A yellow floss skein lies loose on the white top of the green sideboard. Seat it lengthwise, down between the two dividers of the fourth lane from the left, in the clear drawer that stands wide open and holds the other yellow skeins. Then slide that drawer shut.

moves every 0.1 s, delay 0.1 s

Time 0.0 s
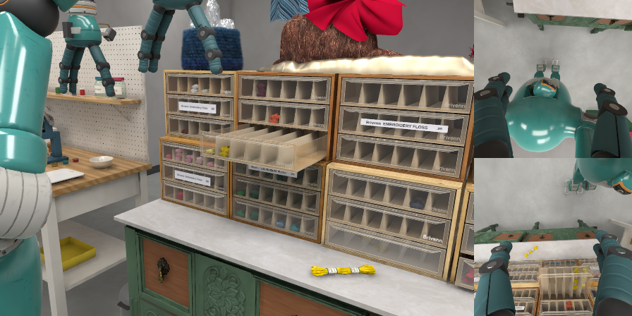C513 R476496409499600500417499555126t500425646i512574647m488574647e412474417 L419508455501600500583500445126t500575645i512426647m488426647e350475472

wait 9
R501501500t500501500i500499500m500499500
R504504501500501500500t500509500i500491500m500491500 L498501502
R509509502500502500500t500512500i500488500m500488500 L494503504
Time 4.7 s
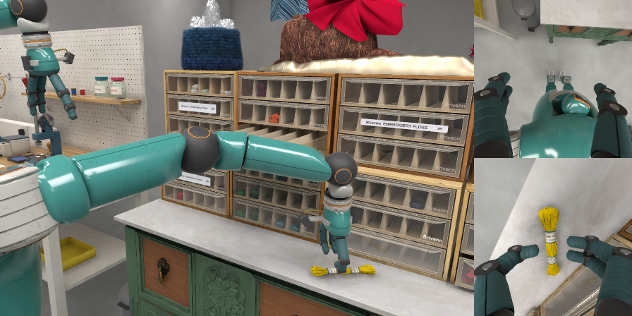C513 R557606446506599516494484599039t500471630i512527630m488527630e480537429 L389523475508599512583500445126t500575645i512426647m488426647e315480489

R495503500
R496504501
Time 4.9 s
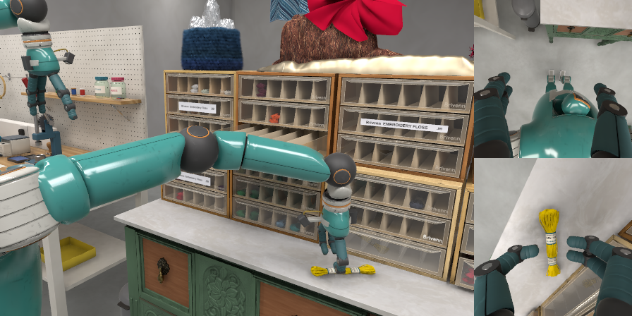C513 R556607446506599516494484599039t500471630i512527630m488527630e479536430 L390523475508599512583500445126t500575645i512426647m488426647e315480489

R498505501
R500505500e499506502
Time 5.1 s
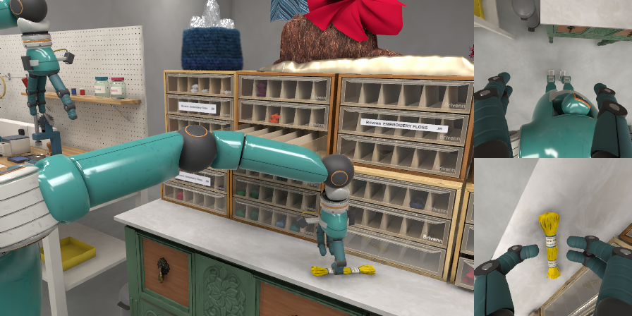C513 R555608446506599516494484599039t500471630i512527630m488527630e478536431 L389523475508599512583500445126t500575645i512426647m488426647e315480489

R501506499e500508502
R500506500e500506501
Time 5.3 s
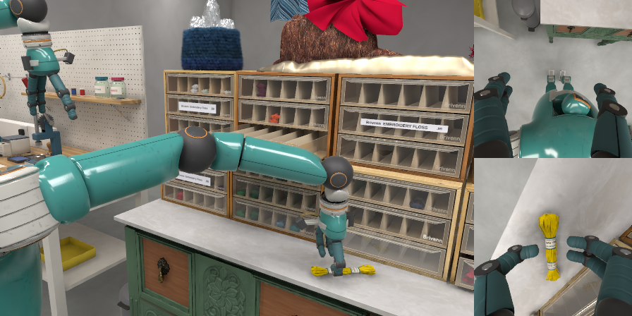C513 R555609446506599516494484599039t500471630i512527630m488527630e478539432 L390523475508599512583500445126t500575645i512426647m488426647e315480489

R500505500e500504501
R500505500e500503500
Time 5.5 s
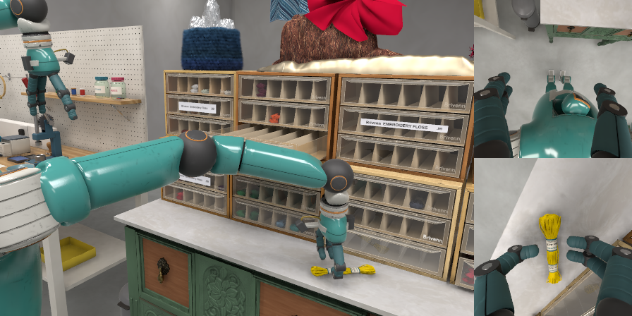C513 R555610446506599516494484599039t500471630i512527630m488527630e478539432 L390523475508599512583500445126t500575645i512426647m488426647e315480489

R500507500
R500505501
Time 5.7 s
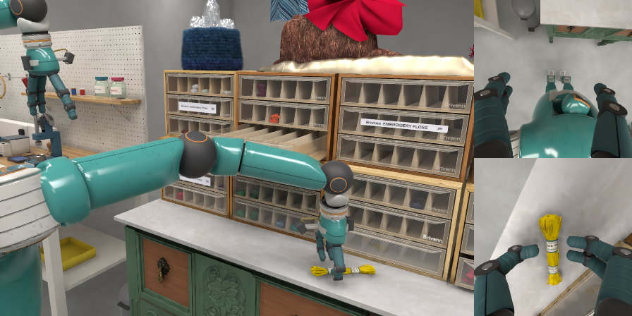C513 R555612446506599516494484599039t500471630i512527630m488527630e478540432 L389523475508599512583500445126t500575645i512426647m488426647e315480489

R500506500
R500506500
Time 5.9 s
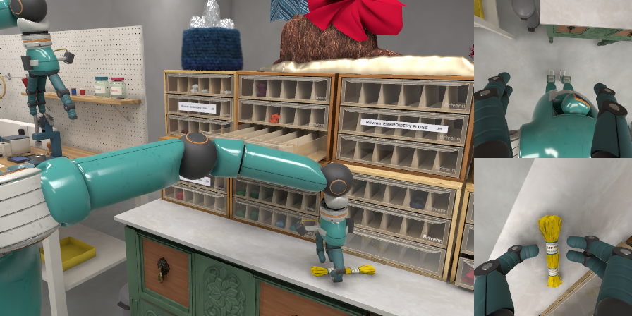C513 R555612446506599516494484599039t500471630i512527630m488527630e479541432 L389523475508599512583500445126t500575645i512426647m488426647e315480489

R500505500
R500505500
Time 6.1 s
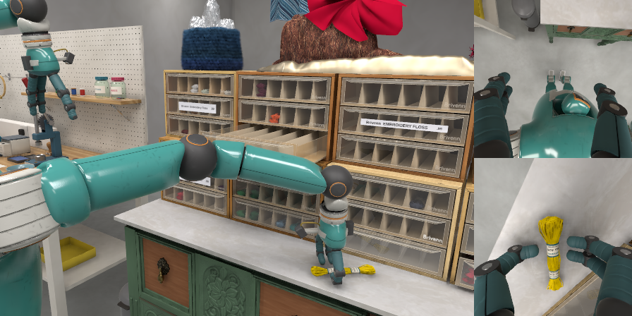C513 R555614446506599516494484599038t500472629i512527630m488527630e479541432 L389523475508599512583500445126t500575645i512426647m488426647e315480489

R500500500
R500499501
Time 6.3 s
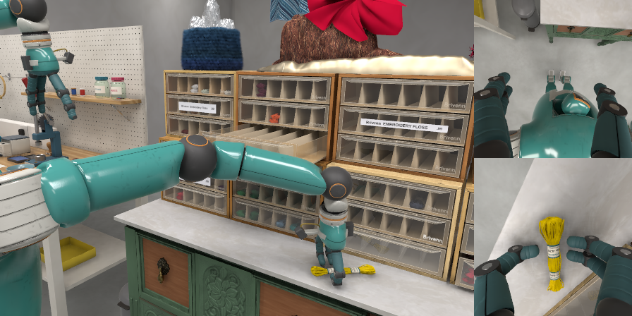C513 R555614445506599516494485599038t500472629i512527630m488527630e479542432 L389523475508599512583500445126t500575645i512426647m488426647e315480489

hold
hold
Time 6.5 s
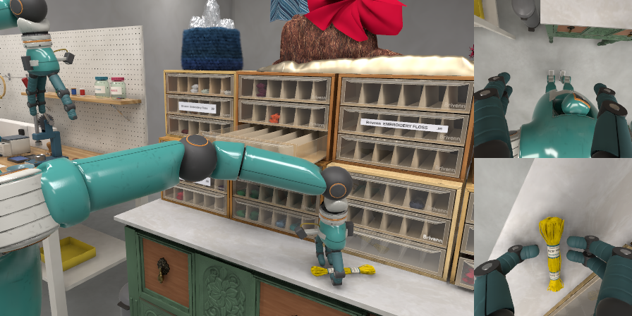C513 R555614446506599516494485599038t500472629i512527630m488527630e479542432 L390523475508599512583500445126t500575645i512426647m488426647e315480489

hold
hold
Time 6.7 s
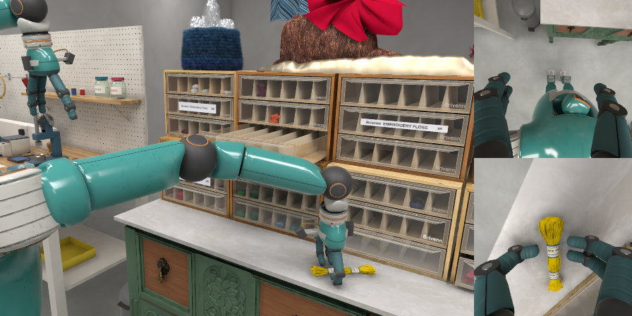C513 R555614446506599516494485599038t500472629i512527630m488527630e479542432 L389523475508599512583500445126t500575645i512426647m488426647e315480489

Rt500505500i500495500m500495500
R500501500
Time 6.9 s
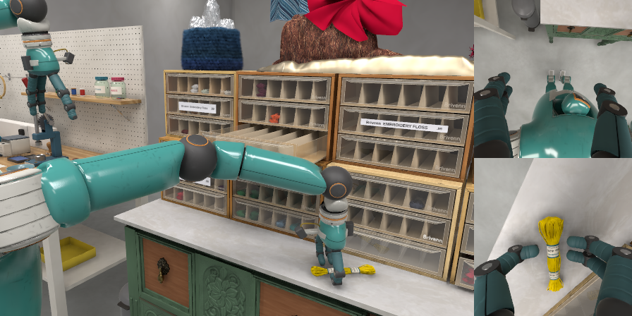C513 R555614446506599516494484599037t500472630i512526630m488526630e479541432 L389523475508599512583500445126t500575645i512426647m488426647e315480489

Ri500495500m500495500
Rt500503500i500495500m500495500
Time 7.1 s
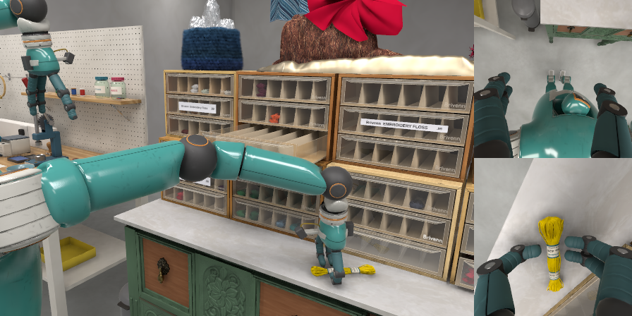C513 R555614446506599516494484599030t500476629i512523630m488523630e479542432 L389523475508599512583500445126t500575645i512426647m488426647e315480489

Ri500495500m500495500
Rt500502500i500495500m500495500
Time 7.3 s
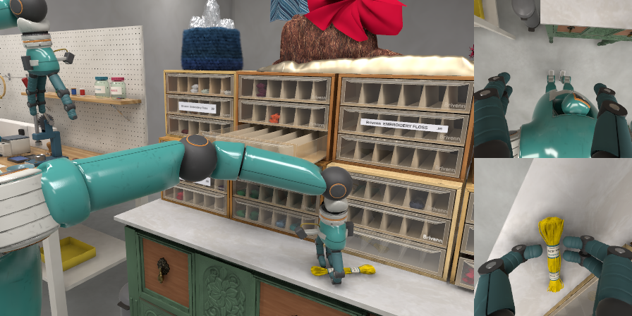C513 R555614446506599516494484599026t500477630i512520630m488520630e479542432 L389523475508599512583500445126t500575645i512426647m488426647e315480489

Rt500503500i500495500m500495500
Rt500504500i500495500m500495500
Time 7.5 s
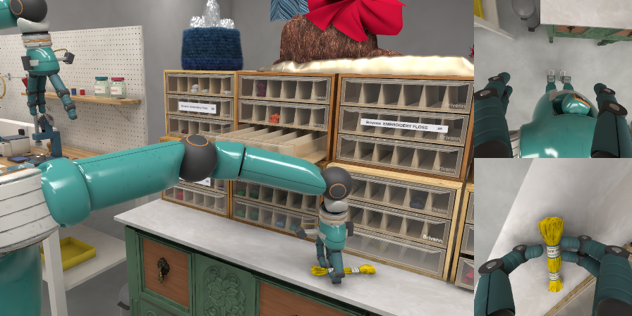C513 R555614446506599516494484599023t500478630i512518630m488518630e479542432 L389523475508599512583500445126t500575645i512426647m488426647e315480489

Rt500504500i500495500m500495500
Rt500504500i500495500m500495500
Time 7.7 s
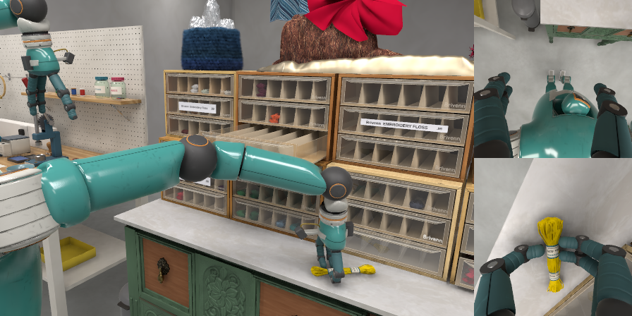C513 R555614446506599516494484599017t500481630i512514630m488514630e479542432 L389523475508599512583500445126t500575645i512426647m488426647e315480489

Rt500504500i500496500m500496500
Rt500504500
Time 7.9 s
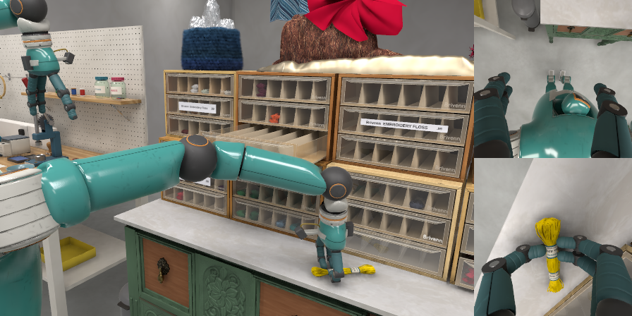C513 R555614446506599516494484599012t500483630i512512631m488512630e479542432 L389523475508599512583500445126t500575645i512426647m488426647e315480489

Rt500504500
Rt500505500
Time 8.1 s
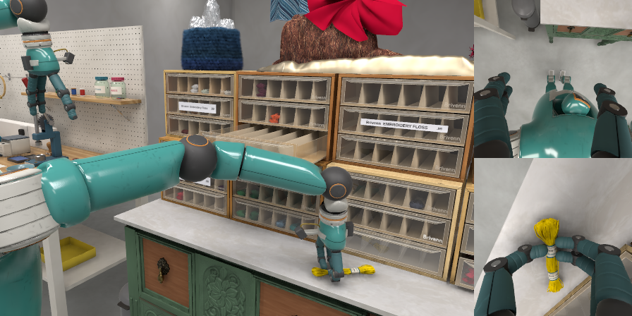C513 R555614446506599516494484599009t500485630i512511631m488511630e479542432 L389523475508599512583500445126t500575645i512426647m488426647e315480489

Rt500502498i500498499m500498499
Rt500503497i500496498m500496498
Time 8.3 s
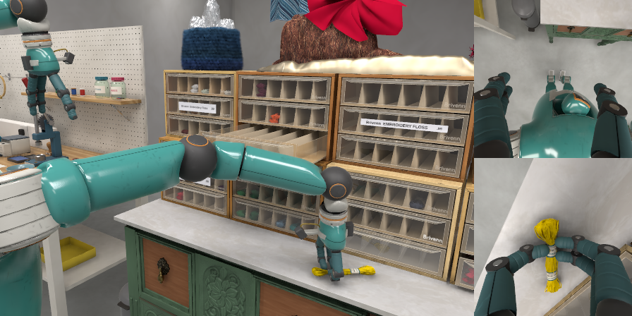C513 R555614446506599516494484599006t500488630i512511631m488510630e479542432 L389523475508599512583500445126t500575645i512426647m488426647e315480489

R500499500t500504497i500494498m500494498
R500497500
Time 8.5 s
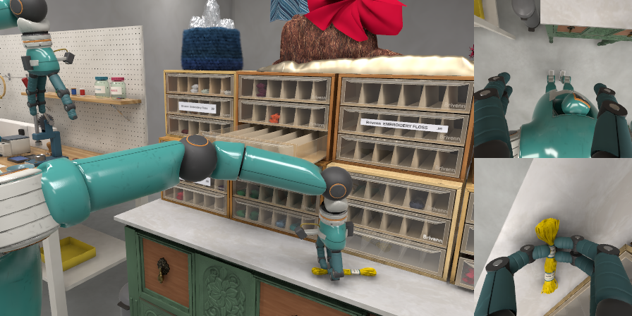C513 R555614446506599516494484599003t500489628i512508630m488508629e479542432 L389523475508599512583500445126t500575645i512426647m488426647e315480489

R500492500m500497499
R500487499500499500500t500501500m500498500
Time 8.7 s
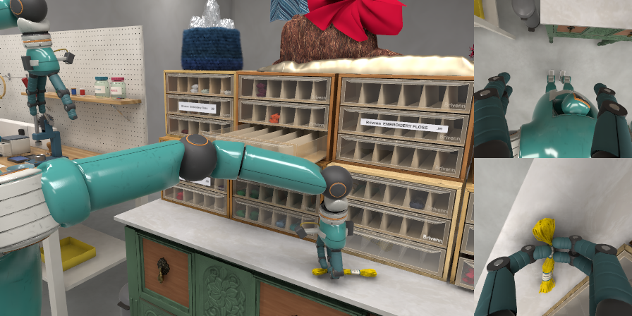C513 R555613446506599516494484599000t500489628i512507630m488507629e479541432 L389523475508599512583500445126t500575645i512426647m488426647e315480489

R498480497500498499500i500498500m500499500
R496472494500497499500i500499500
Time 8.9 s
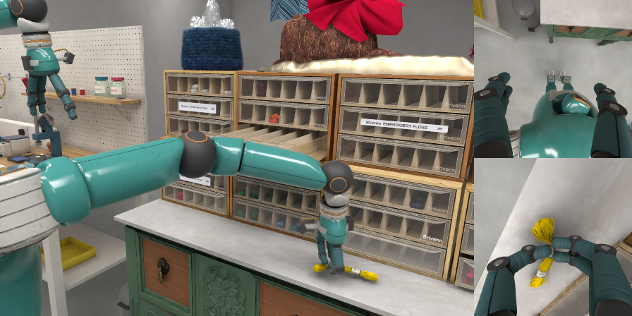C513 R555608445506598516492484598001t500489628i512507630m488507630e478538432 L390523475508599512583500445126t500575645i512426647m488426647e315480489

R495463493500494499500t500500501m500499500
R495456491499492498500
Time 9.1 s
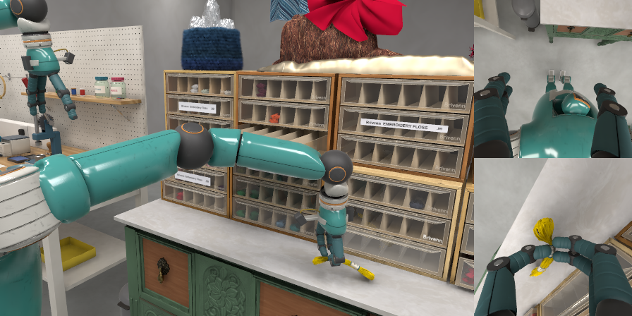C513 R554600444506598517488484598001t500489628i512507631m488507630e476533433 L389523475508599512583500445126t500575645i512426647m488426647e315480489

R496451492499491497500
R497448494499491498500
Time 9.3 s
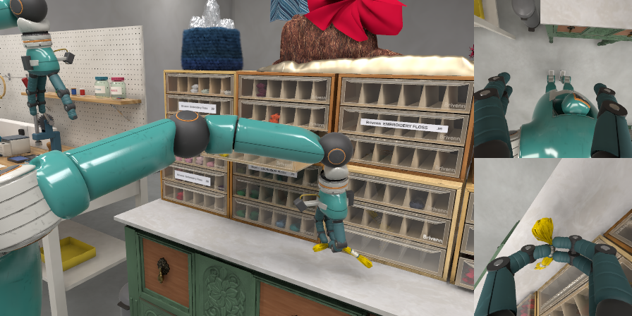C513 R553590442508598517481485597002t500488629i512507631m488506630e474526433 L389523475508599512583500445126t500575645i512426647m488426647e315480489

R499447495499490498500i500499500
R500446496499490497500
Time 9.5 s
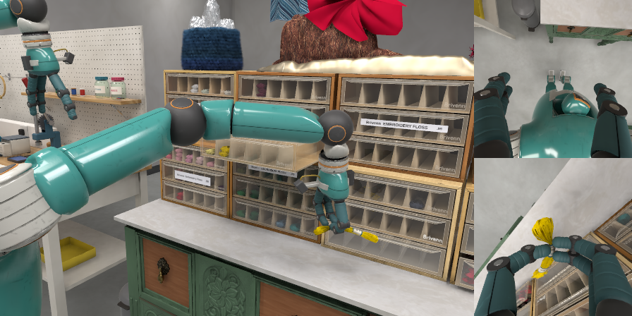C513 R553578441508598517473486595002t500488629i512507631m488506630e473520431 L389523475508599512583500445126t500575645i512426647m488426647e315480489

R501447497499490497500
R501447498499490498500
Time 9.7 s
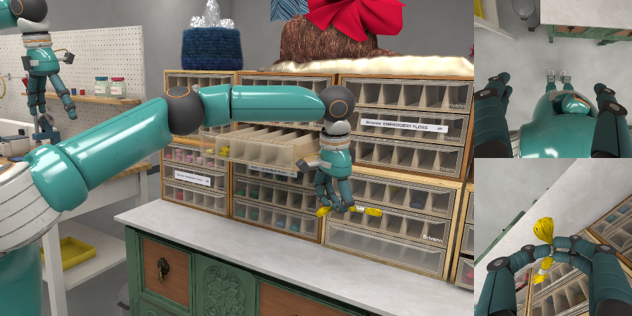C513 R553569440509598517468487594002t500488629i512508631m488506630e473518430 L390523475508599512583500445126t500575645i512426647m488426647e315480489

R501447497499490498500
R501446498500490497500
